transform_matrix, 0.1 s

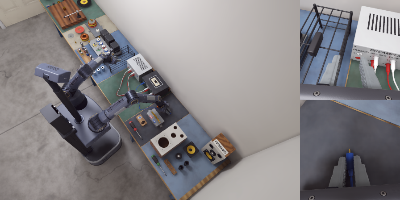R 633 -477 17, 26 -59 -77, -91 -41 0, 12. L 597 201 207, 74 0 -67, 0 -100 0, 33. Base. Camera -70 -846 1779, 34 30 -89, 72 -69 4
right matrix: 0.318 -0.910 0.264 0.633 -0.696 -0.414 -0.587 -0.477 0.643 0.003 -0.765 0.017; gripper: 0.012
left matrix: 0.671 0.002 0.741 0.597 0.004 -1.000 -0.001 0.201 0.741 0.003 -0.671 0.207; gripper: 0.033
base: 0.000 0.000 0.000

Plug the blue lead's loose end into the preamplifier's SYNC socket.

right matrix: 0.318 -0.910 0.265 0.633 -0.696 -0.414 -0.587 -0.477 0.644 0.002 -0.765 0.017; gripper: 0.000
left matrix: 0.672 0.002 0.741 0.597 0.004 -1.000 -0.001 0.201 0.741 0.003 -0.672 0.207
